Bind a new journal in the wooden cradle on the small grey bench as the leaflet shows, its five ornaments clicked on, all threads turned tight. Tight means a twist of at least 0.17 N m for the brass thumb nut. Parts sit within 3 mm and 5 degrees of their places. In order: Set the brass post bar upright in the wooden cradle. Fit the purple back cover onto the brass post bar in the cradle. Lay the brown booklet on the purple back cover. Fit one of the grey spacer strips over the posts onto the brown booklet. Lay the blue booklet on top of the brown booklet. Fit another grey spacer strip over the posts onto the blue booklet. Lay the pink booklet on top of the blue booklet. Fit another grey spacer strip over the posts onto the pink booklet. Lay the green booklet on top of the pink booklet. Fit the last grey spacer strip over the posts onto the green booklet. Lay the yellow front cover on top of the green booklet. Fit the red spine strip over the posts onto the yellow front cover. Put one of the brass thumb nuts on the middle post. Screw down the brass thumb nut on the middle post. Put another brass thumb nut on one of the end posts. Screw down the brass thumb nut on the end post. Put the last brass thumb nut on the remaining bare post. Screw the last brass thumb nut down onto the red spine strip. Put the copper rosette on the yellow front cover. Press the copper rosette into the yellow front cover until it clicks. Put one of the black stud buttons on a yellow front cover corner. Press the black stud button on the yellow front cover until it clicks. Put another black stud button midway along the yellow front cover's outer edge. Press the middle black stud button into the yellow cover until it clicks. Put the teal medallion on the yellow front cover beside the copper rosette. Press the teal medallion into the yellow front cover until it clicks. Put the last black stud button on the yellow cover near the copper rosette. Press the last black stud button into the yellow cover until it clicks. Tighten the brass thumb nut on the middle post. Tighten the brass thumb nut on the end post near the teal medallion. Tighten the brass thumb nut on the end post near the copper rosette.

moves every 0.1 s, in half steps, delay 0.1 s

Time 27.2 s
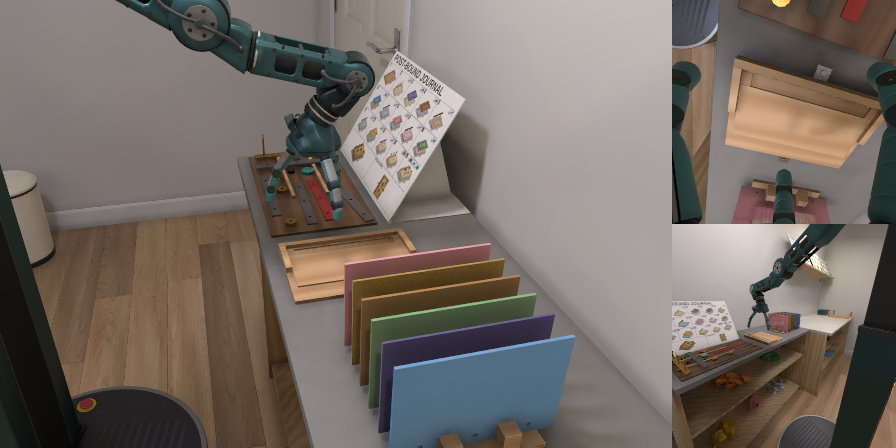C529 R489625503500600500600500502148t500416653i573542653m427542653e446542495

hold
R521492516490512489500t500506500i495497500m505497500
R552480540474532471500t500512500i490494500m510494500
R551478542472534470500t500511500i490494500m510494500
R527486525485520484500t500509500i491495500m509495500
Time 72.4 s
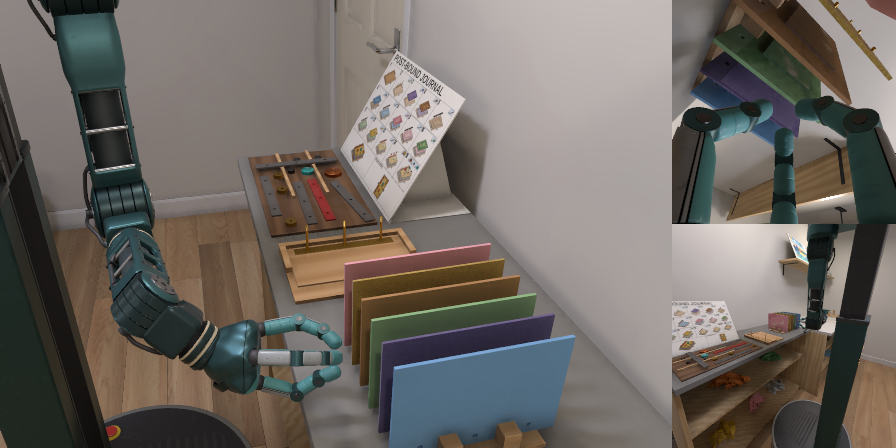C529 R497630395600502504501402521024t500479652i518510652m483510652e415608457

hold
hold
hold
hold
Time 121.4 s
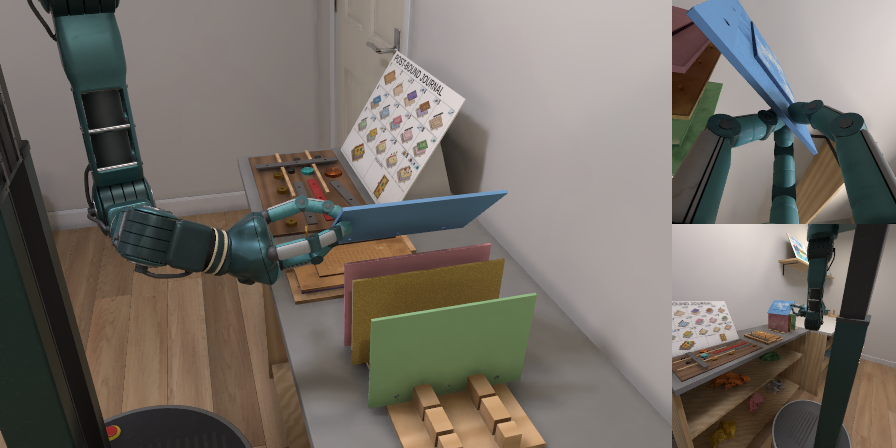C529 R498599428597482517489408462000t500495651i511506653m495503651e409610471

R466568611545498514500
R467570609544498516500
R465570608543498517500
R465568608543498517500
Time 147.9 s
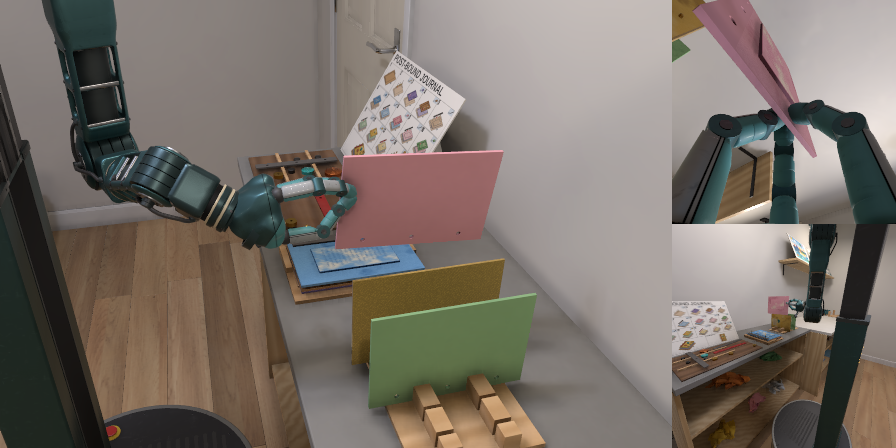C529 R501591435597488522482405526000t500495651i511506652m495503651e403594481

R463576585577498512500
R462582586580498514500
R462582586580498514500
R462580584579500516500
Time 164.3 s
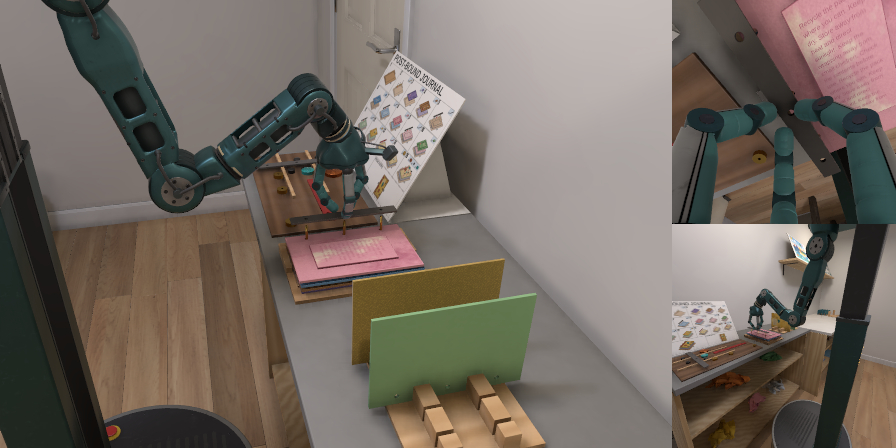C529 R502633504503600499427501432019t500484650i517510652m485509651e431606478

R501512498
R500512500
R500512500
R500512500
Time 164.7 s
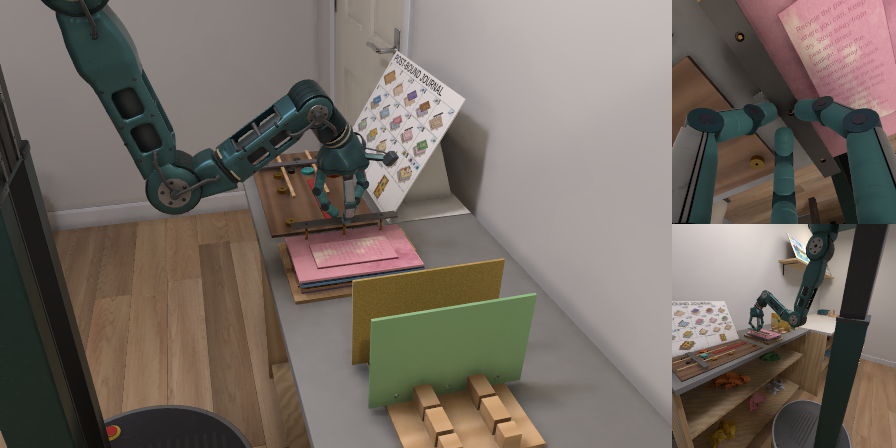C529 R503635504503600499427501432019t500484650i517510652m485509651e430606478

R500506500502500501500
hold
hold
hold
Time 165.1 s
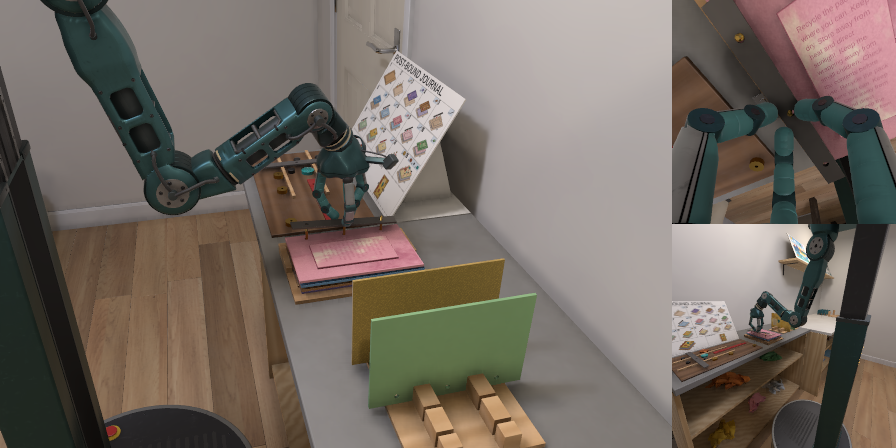C529 R503636504503600500427502432019t500485650i517510652m485509651e430606477

R500500500
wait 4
R501502503
R501504503
hold
R499504502500502500500
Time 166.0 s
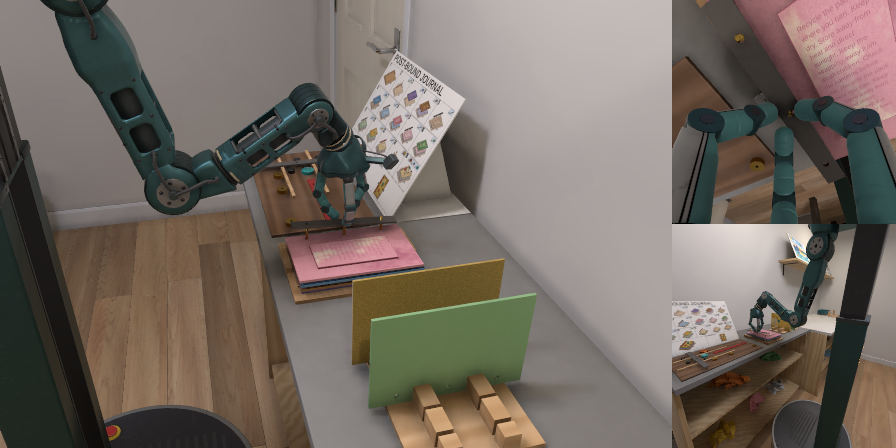C529 R503636504502600500427501432019t500485650i517510652m485509651e430606478

hold
R501504503500500500500
R500502500
R499492502
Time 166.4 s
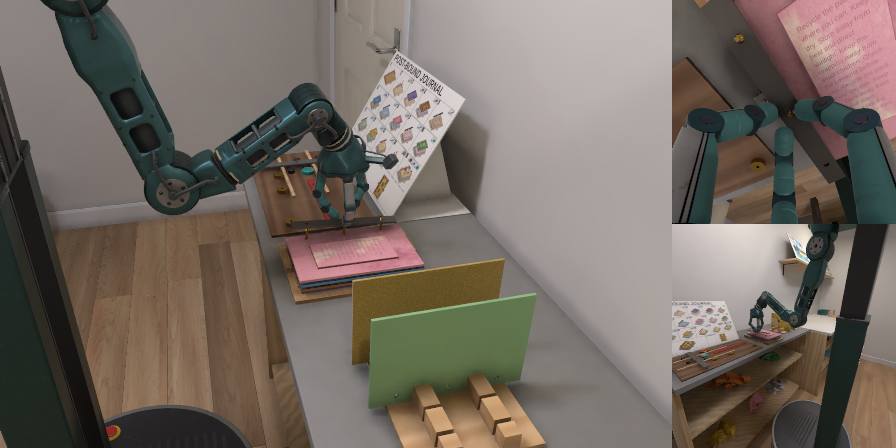C529 R503636504503600499426502432019t500485650i517510652m485509651e430606478

R501480503
R500474509t500499501i495497498m502499499
R497478514i494497498m503498499
R494484515
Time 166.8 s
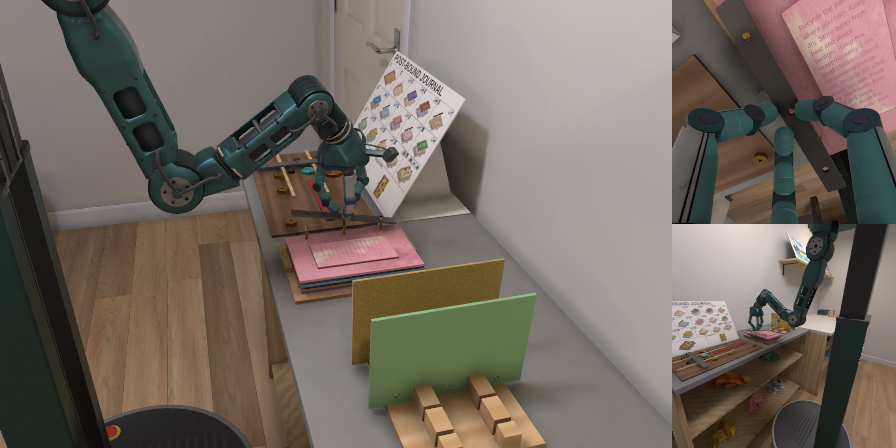C529 R503632505503600500426502432019t500484650i518510652m485509651e431606478

R495492511t500501500i494496497
R497498505
hold
hold
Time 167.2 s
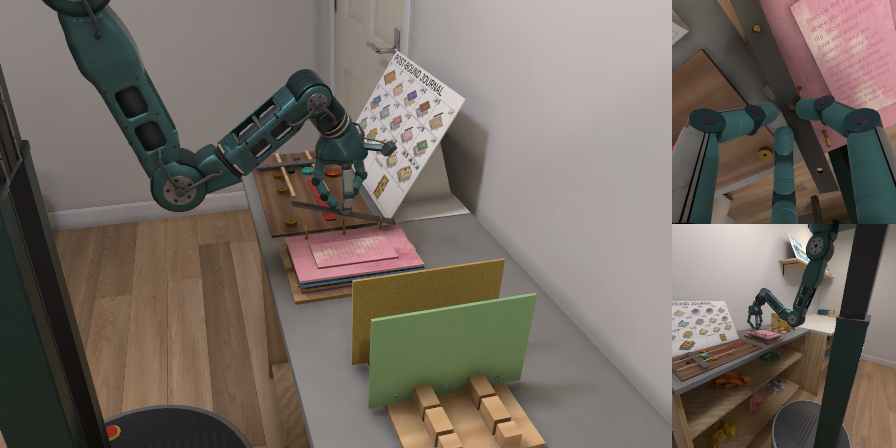C529 R502631507503600499426502432019t500485651i518511653m486508651e432605479

R498494508
R495488513
R496490512
hold
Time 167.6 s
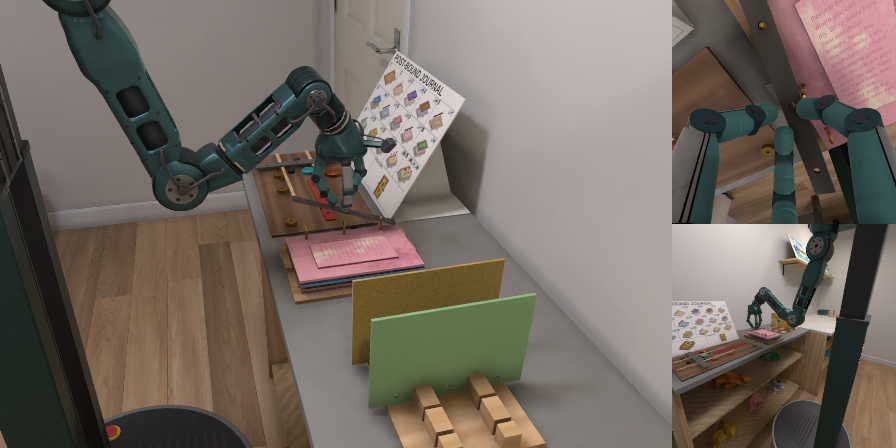C529 R502630509503600500426502432016t500485651i516509651m487508650e433605480

Rt500502500i496498499m502499499
Rt500498502i503502503m497502503
Rt500498501i503502502m497502502
R498502499498502499500t500499500i501501501m500500501
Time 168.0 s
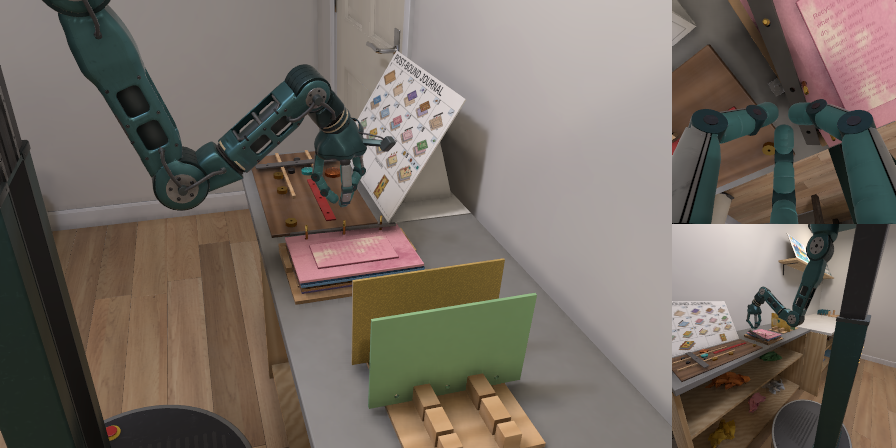C529 R501629509503600500426502432014t500484652i513507651m487508651e433605480

R492508503488506496500t500498500i502501500m499501500
R487514507478508491500t500492501i507504501m493504501
R485516508472510488500t500488501i511506501m489506501
R485516508472512488500t500489501m490506501
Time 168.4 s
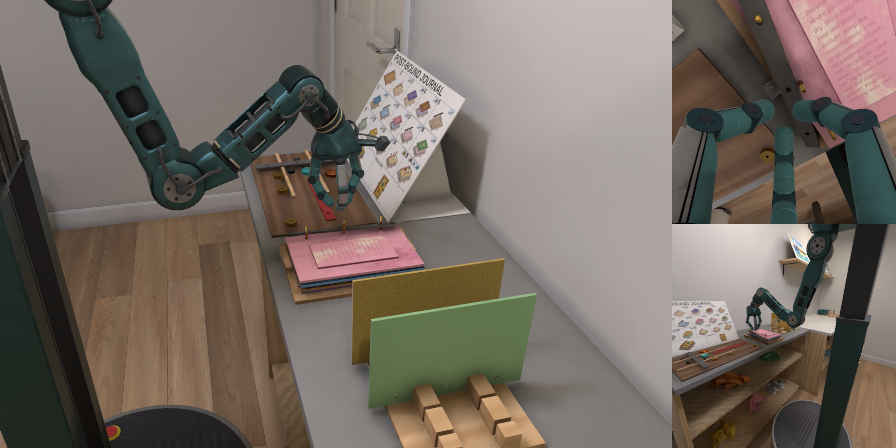C529 R500631509506599489424498435024t500479652i518510652m483510652e431606481

R483518507471512490500t500494500
R485516508473510491500
R491510504483506494500
hold
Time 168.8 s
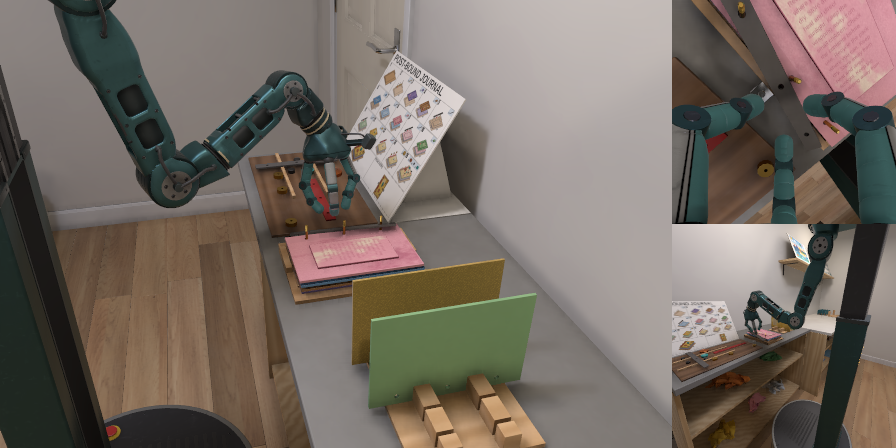C529 R497635510512595470418492443041t500471652i525514652m475515653e427606484

hold
hold
hold
hold
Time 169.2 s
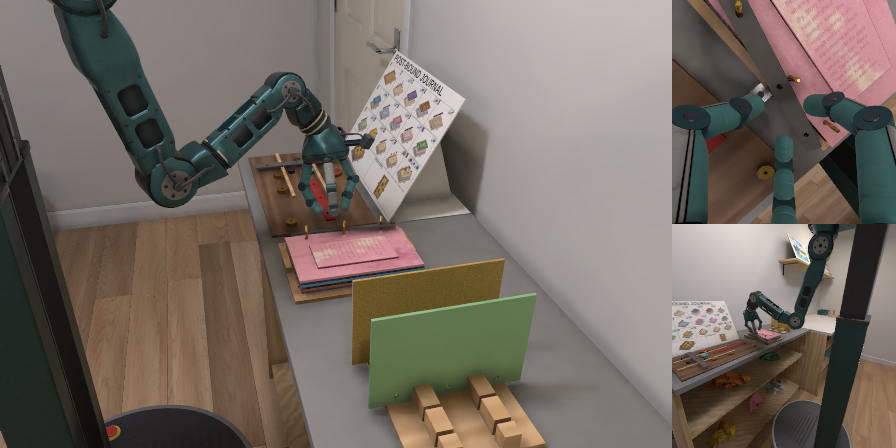C529 R497635510512594469418492443041t500471652i525514652m475515653e426606484

R500498500
hold
hold
hold
R498514499495500502500
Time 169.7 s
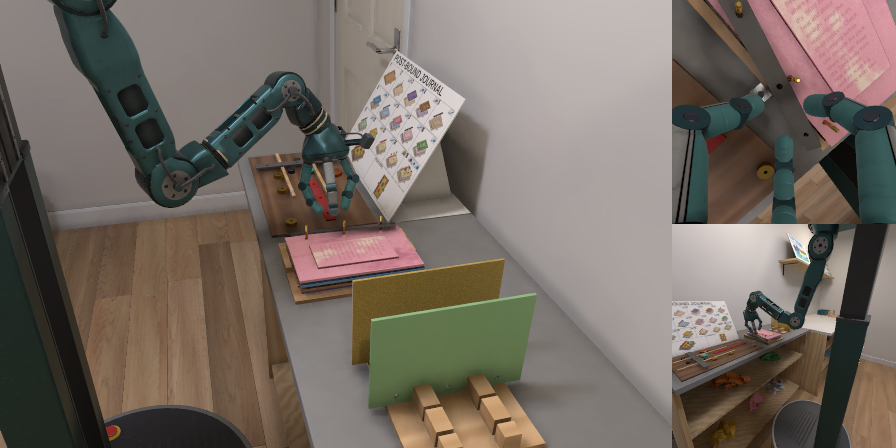C529 R497635510512594469418492443041t500471652i525514652m475515653e426606484

R499528497492500503500
R500534496
R501532494497500501500
R500526491497500501500
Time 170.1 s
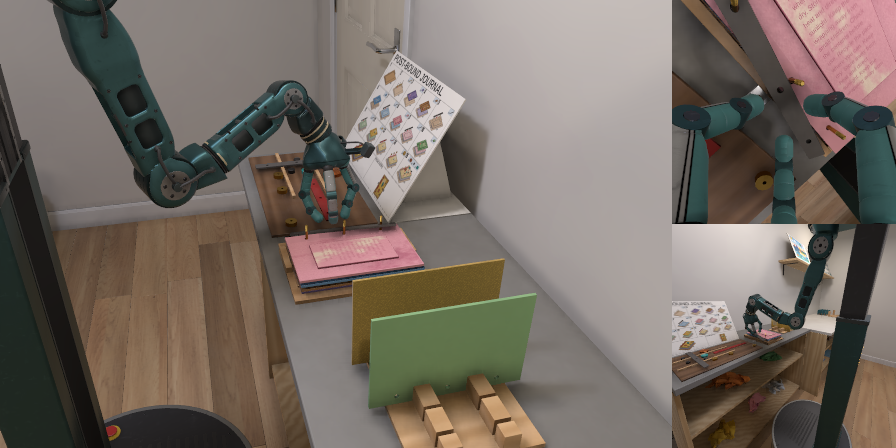C529 R497640509511593465418488444041t500471652i525514652m475515653e426606484

R502518492
R502510496
R501504498
hold
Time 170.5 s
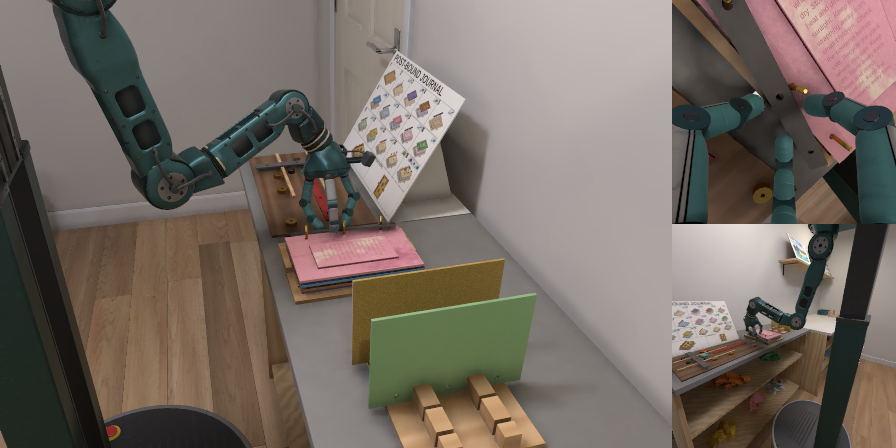C529 R497643508511593464418488444041t500471652i525514652m475515653e425607483

hold
Rt500503500i498499500m503498500
Rt500508500i493496500m508495500
Rt500512500i490494500m511494500
Rt500502500i498499500m503498499
Rt500505498i494496497m507496497
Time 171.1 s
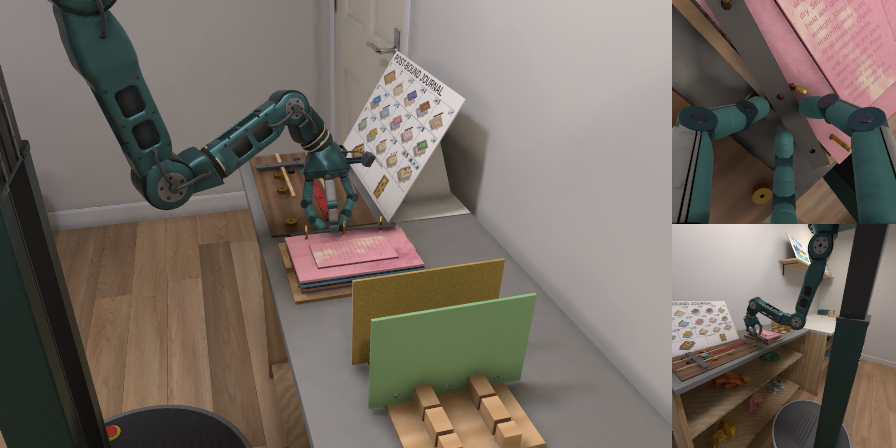C529 R497643508511593464418488444028t500478653i520511653m481511653e425607483

Ri493496496m507496496
Rt500505498i493496497m507496497
hold
hold
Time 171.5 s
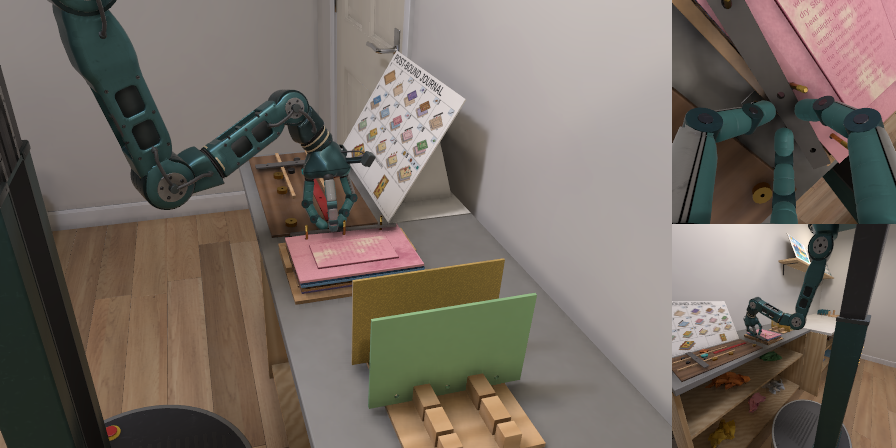C529 R497643508511593464418488444021t500483650i518510651m483510652e425607483

hold
hold
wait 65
R501496498510500503500
R501492498520500506500
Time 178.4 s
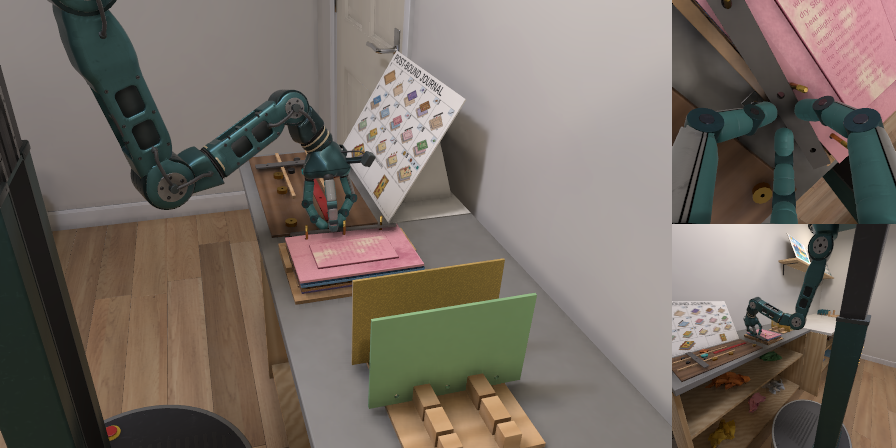C529 R497643508510593465418488444020t500484650i518510652m484510652e425607483

R500488496526500507500
R500488496526500507500
R503488495526500507500
R502488496523500507500
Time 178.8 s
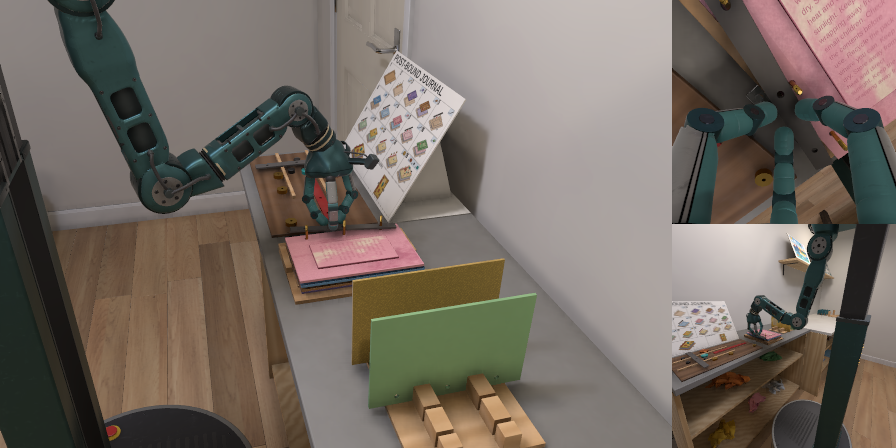C529 R497641508506598482418494442019t500484650i518510652m485509651e424607480

R502488496521500506500
R502486496518500505500
R501484498512498504500
R500480500
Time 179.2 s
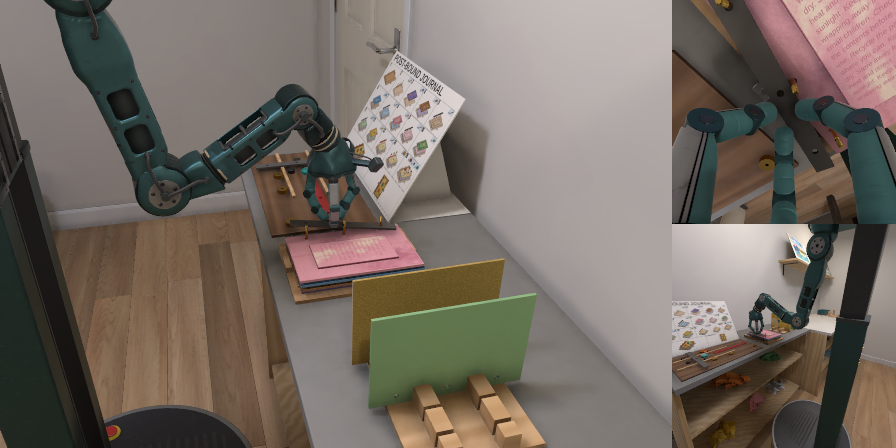C529 R497638507502600496418499442019t500484650i518510652m485509651e425607478

R500480500
R500480500
R500478500
R500480500
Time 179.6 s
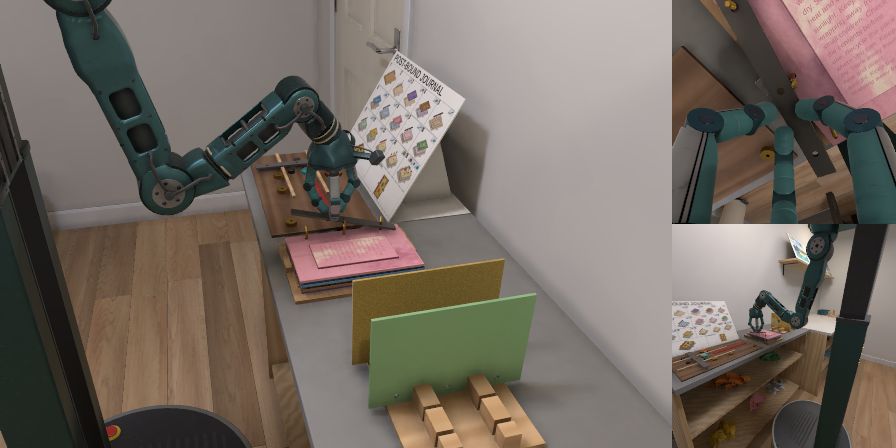C529 R497634507502600497419500441019t500484650i518510652m486508651e427607479

R497488501
hold
hold
R500500500
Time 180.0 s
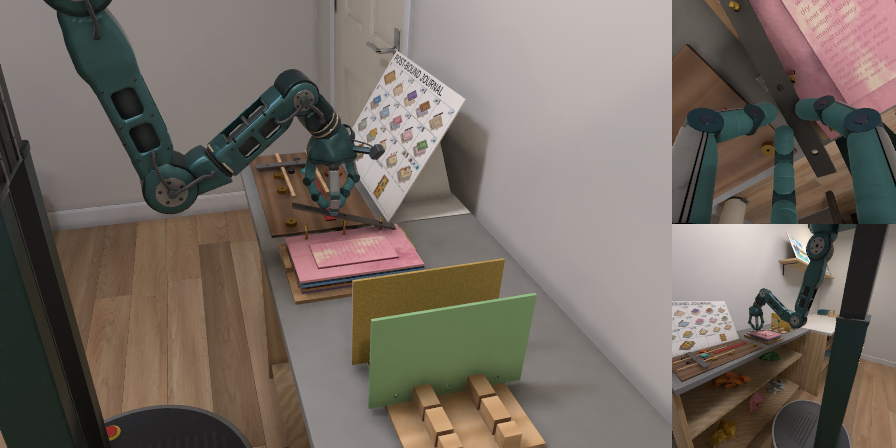C529 R497632508501600497419499441019t500484650i518511652m486508651e428606479

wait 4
R501496498500498500500
R503494495500494500500
R502496492500492500500
R499498493501490498500
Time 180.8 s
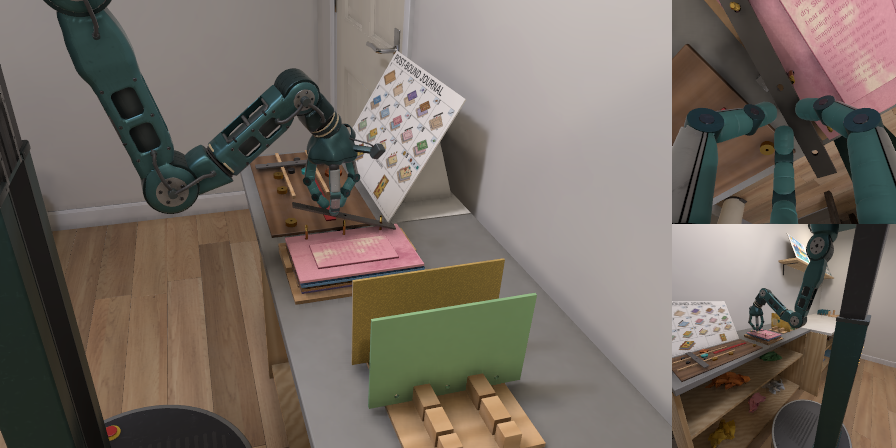C529 R497632507501600497420499440019t500484650i518511652m486508651e428606479

R498502495500492500500
R497504496
R499506497
R498506499
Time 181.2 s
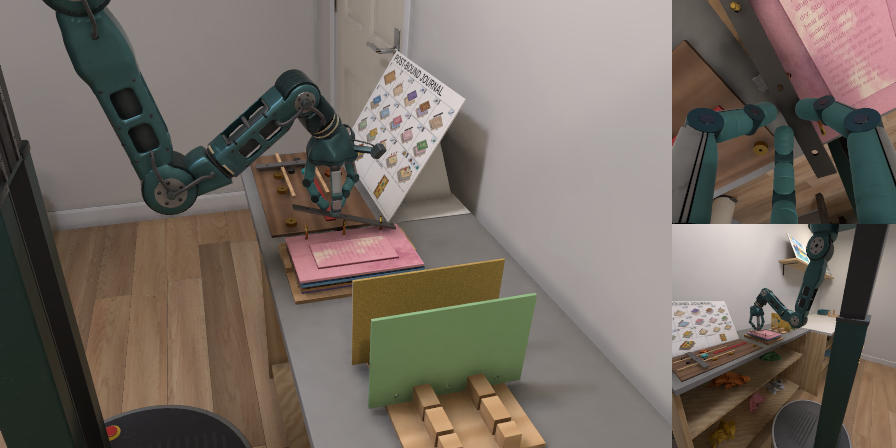C529 R497632506502600497423499436019t500484650i518511652m486508651e428606478

R496506498
R496506500500502500500
R496508500
R497506501500502500500
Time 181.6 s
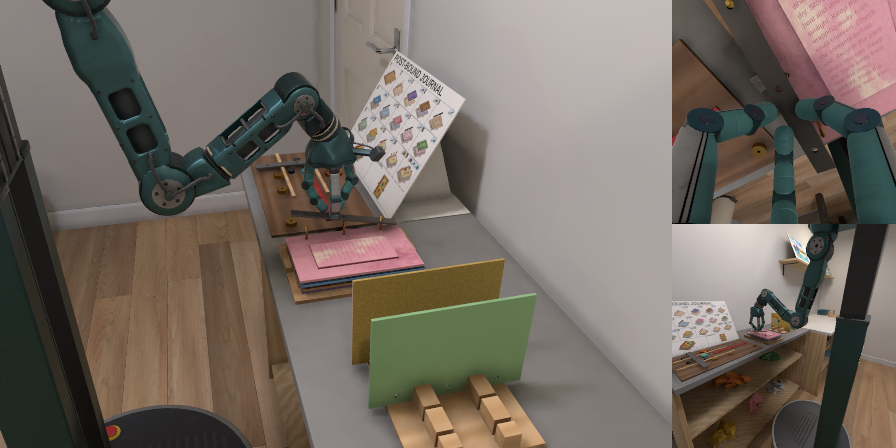C529 R497633505502600497423499436019t500484650i518510652m486508651e427607478

R500504500500502500500
R500502500
hold
hold
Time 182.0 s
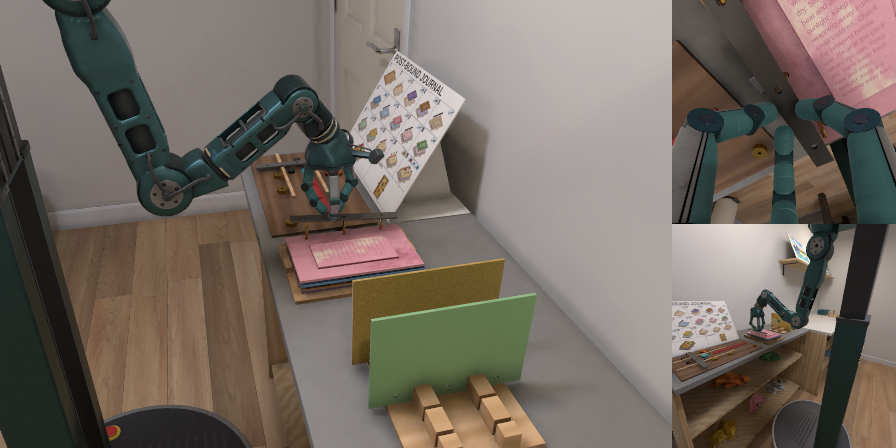C529 R496634506502600497422499438019t500484650i518510652m486508651e426607478

hold
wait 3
R500498496500496500500
R501498494500494500500
R502498492500492500500
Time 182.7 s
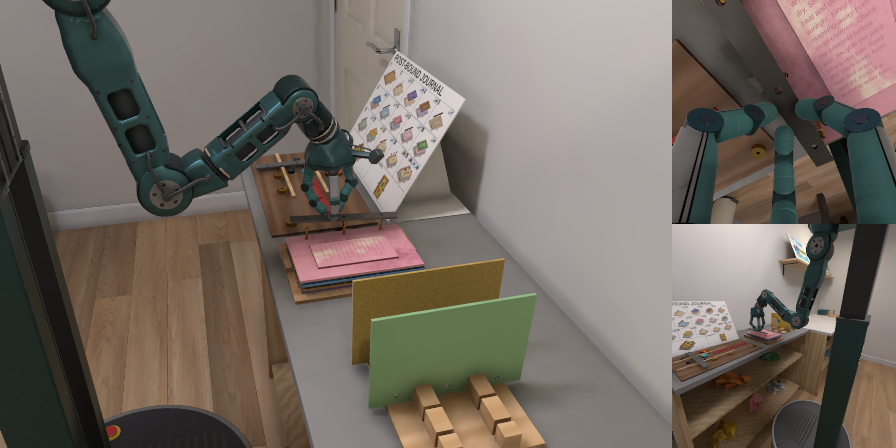C529 R496634505502600497423499436019t500484650i518510652m486508651e426607478

R501500494500490500500
R499500493500490500500
R499500493500492500500
hold
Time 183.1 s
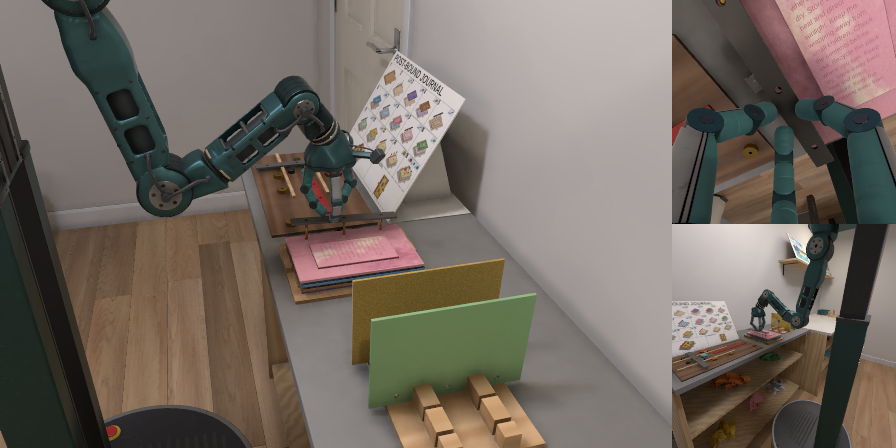C529 R496634504502600497427499432019t500484650i518510652m486508651e427607477

hold
R500500500
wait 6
R500502500
R500506500
R500508500
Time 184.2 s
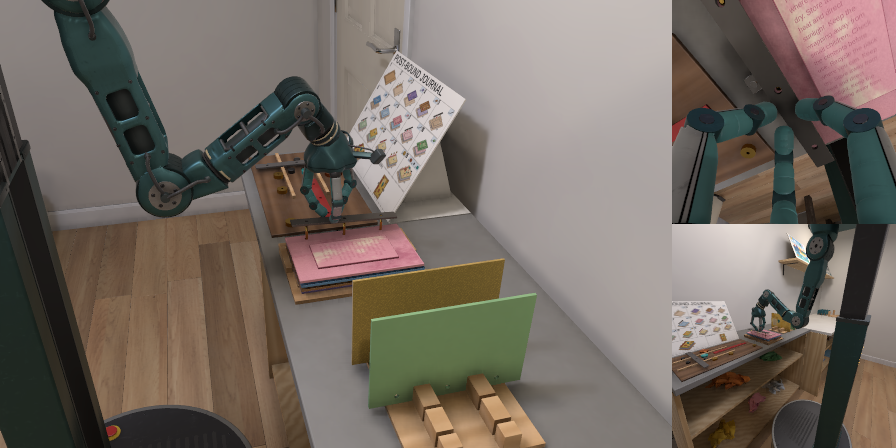C529 R497634503502600497428499431019t500484650i518510652m486508651e427607477

R500508500
R500508500
R500510500
R500510500
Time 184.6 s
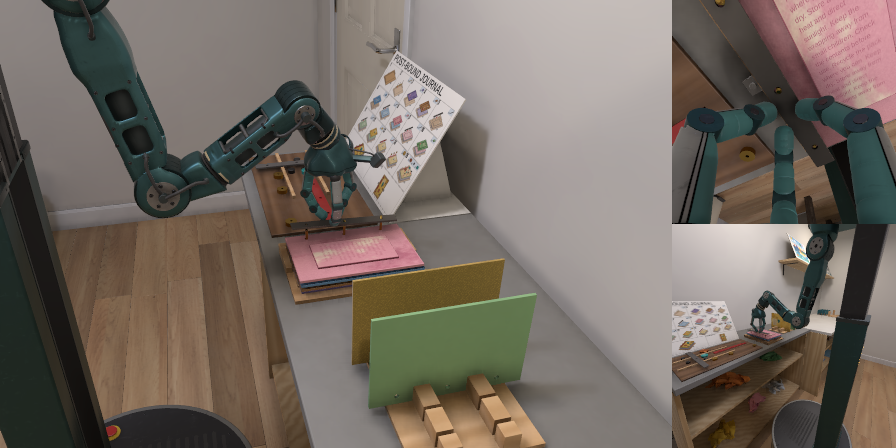C529 R497636503502600497428499431019t500484650i518510652m486508651e426607477

R500508500
R500504500
hold
hold
hold
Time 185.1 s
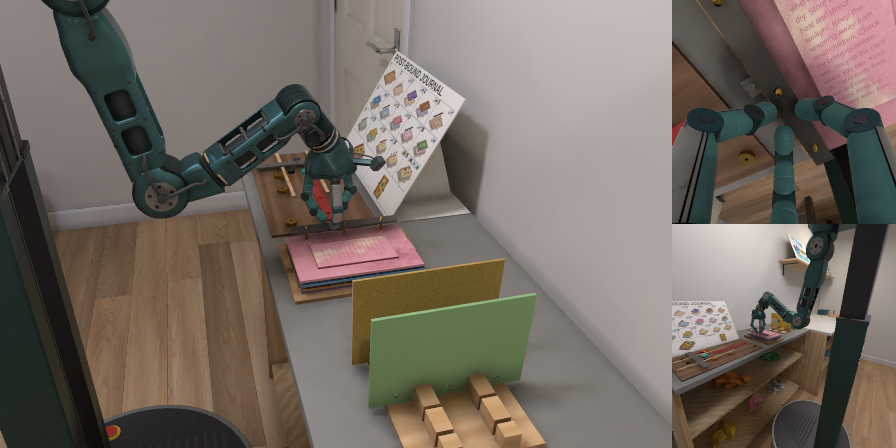C529 R497637503502600497428499431019t500484650i518510652m486508651e425607477

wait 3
R500510500
R500520500
R498522499
R500518500
R500510500
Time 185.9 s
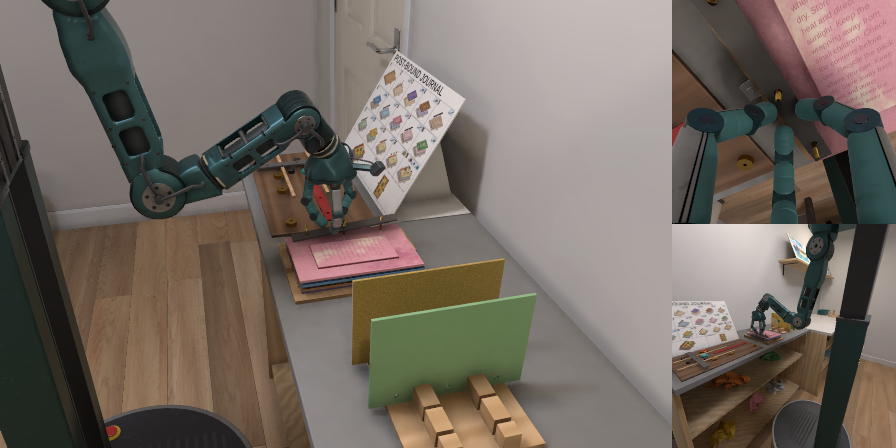C529 R496640503502600497428499431019t500484650i518510652m486508651e424607476

hold
hold
hold
hold
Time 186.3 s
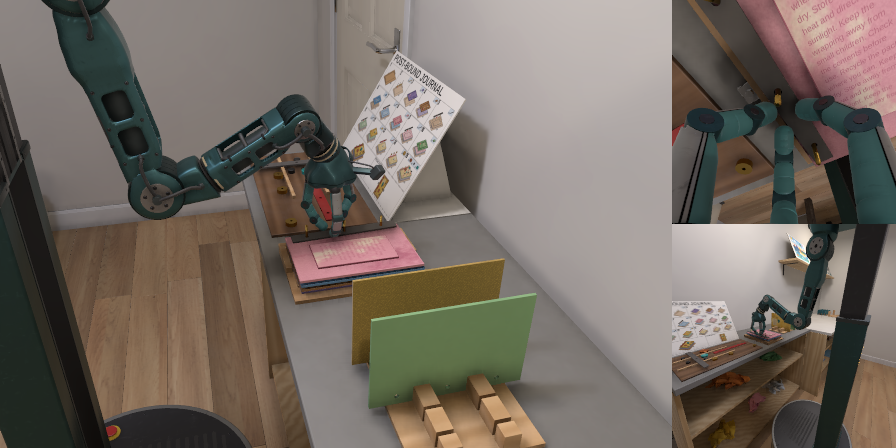C529 R496641503502600497428499431019t500484650i518510652m486508651e423608476

hold
Rt500498500i496498498m501500499
Rt500494502i501500500m495503501
Rt500490502i505503500m491505501
Rt500491502i506503501m491505502
hold
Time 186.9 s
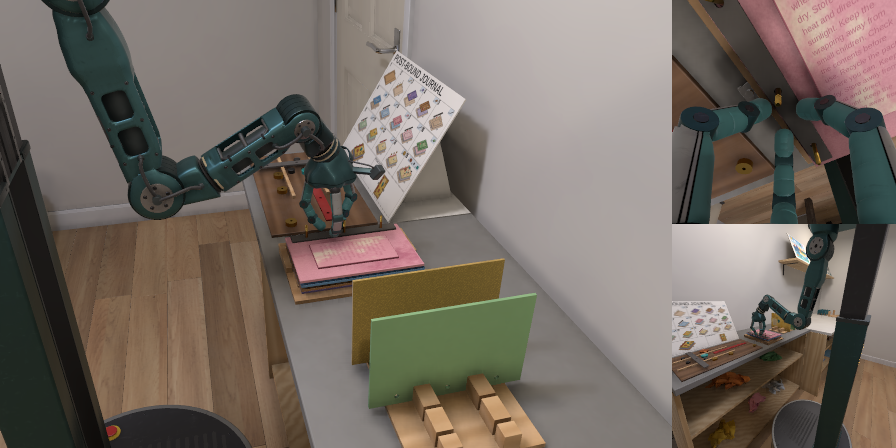C529 R496641503502600497428499431029t500476652i520512652m481511651e423608476

hold
hold
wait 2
R499472497500498500500
R498446490496494498500t500503500i497498500m503499500
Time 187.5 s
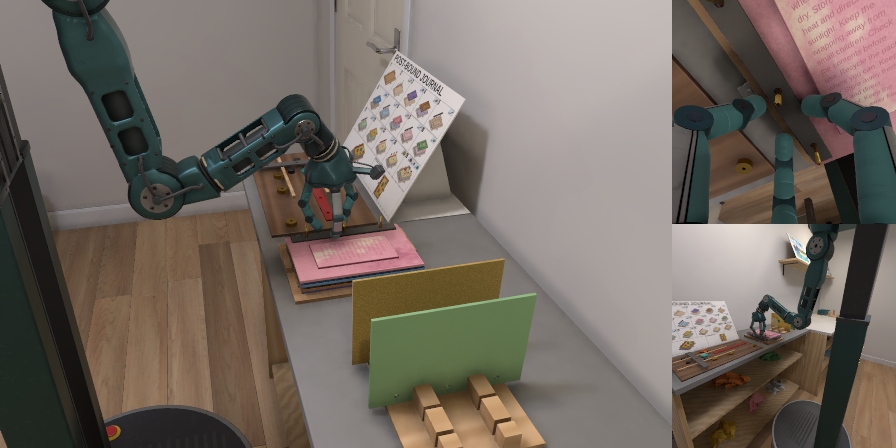C529 R497641503502600497428499431037t500473653i523513653m477513653e423608476

R499438468486480493500t500505500i495497500m504497500
R498448443473466486500t500505500
R496458415461452480500t500502499i497498499m503499499
R494470398452442475500t500505498i493496497m507496497
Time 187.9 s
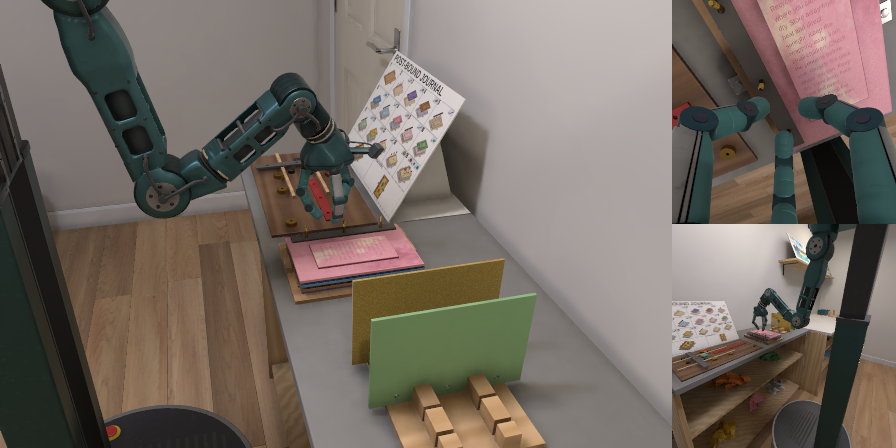C529 R496630497508599488438496422029t500477653i520511653m480512653e426607476

R493482386447436473500t500501499i498499499m502499499
R494492385442434473500t500504499i495497498m504497498
R494504385441434474500t500504499i496498498m504498498
R495510387440436476500
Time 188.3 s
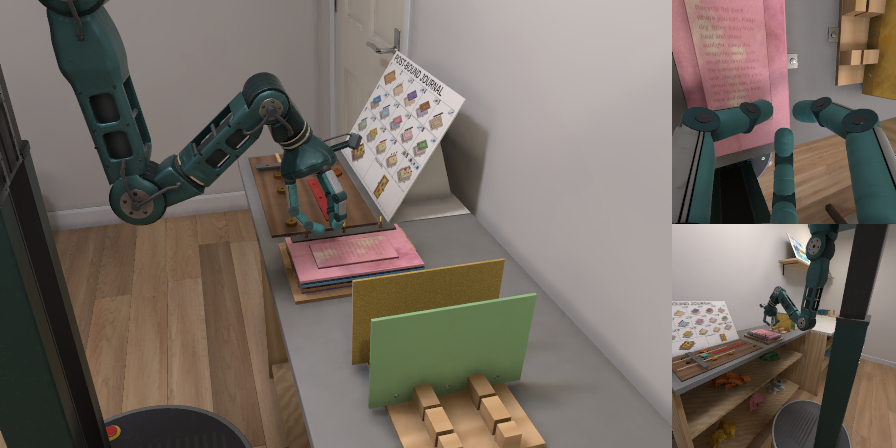C529 R496625473537586464473473408021t500480651i515509651m484509651e416609473

R495516392441438479500i497498499m503498499
R495518396441440479500t500496502i505503503m495503503
R493518400441444479500
R491516403442446482500m495503503
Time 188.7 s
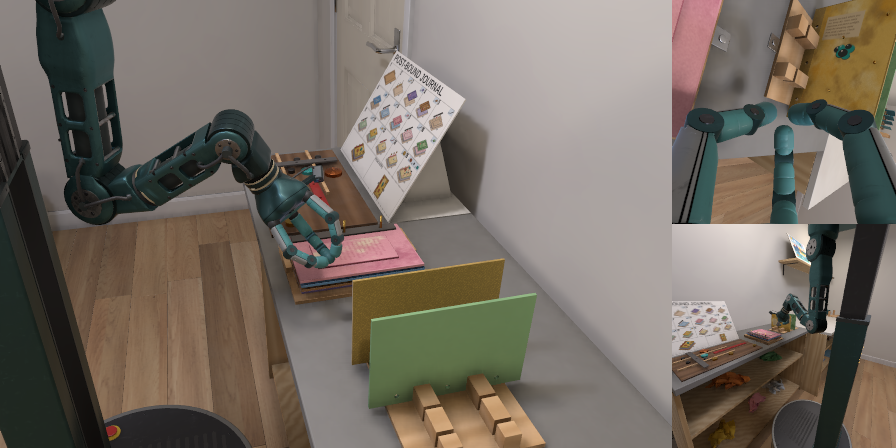C529 R496628450567560458505439421014t500483651i512507650m487507650e399608474

R492512406442448482500
R494510407440450481500
R496508403438450480500
R499504401436448481500
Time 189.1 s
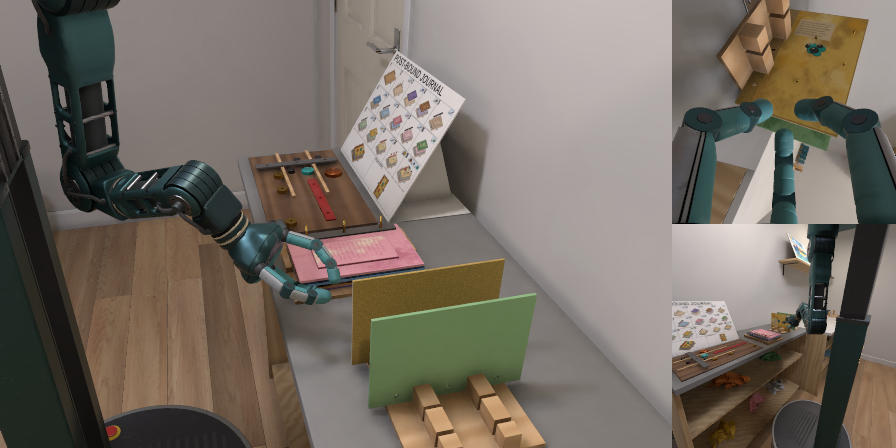C529 R494630431589534468518411457024t500480652i517510652m482510653e396607482

R502502400434448480500
R506504395432448479500
R509504403437452479500
R506502440459470488500
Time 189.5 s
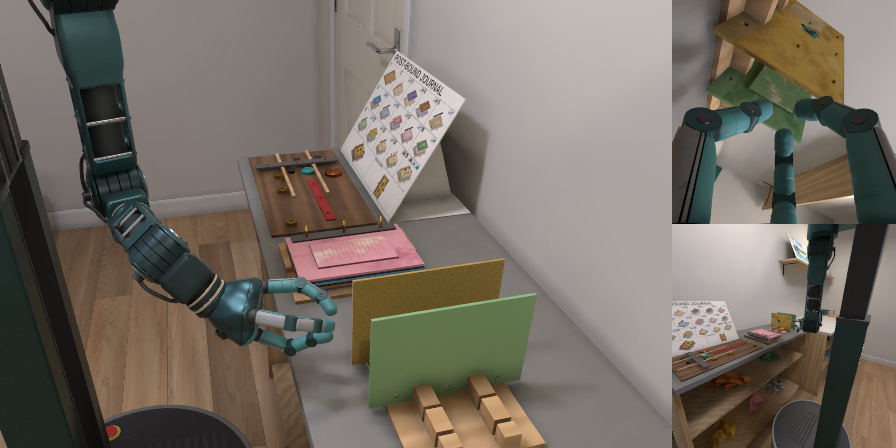C529 R495630411599509494510401507024t500479652i517510652m482510653e408609473

hold
R498500504
hold
R501500494492496498500
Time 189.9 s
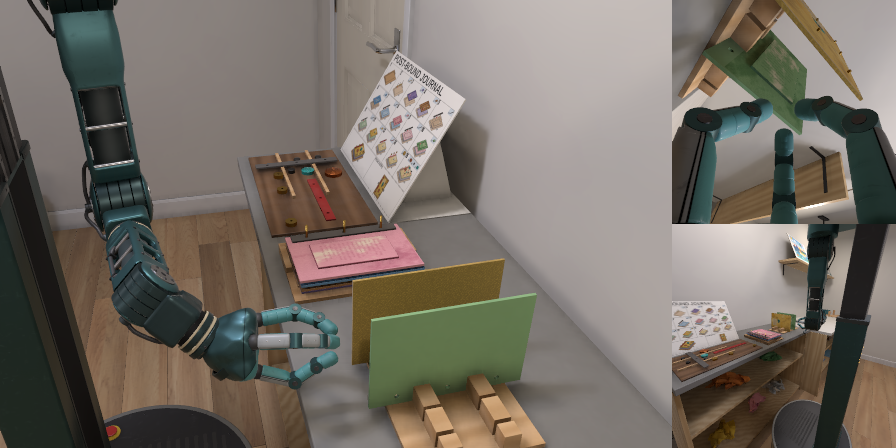C529 R496630403600504506502403526024t500479652i517510652m482510653e412609464

R509504455469476491500
R514504424452462484500
R510502437463472488500
hold
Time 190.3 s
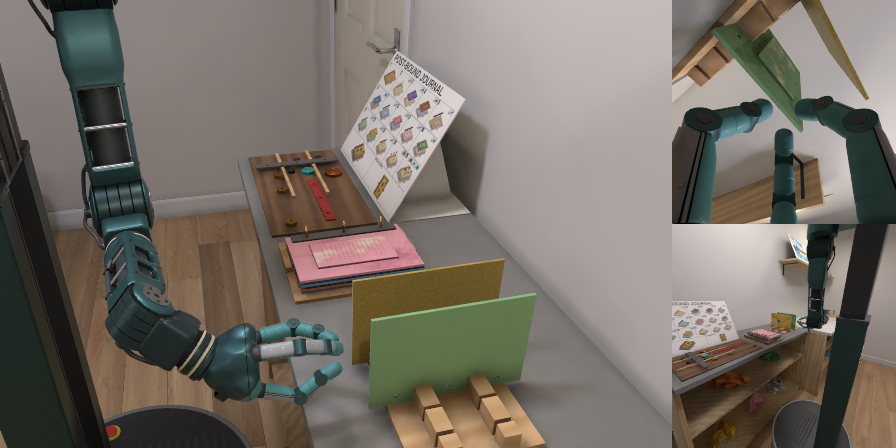C529 R497630396598500520491410543024t500479652i517510652m482510653e416606453

hold
hold
hold
hold
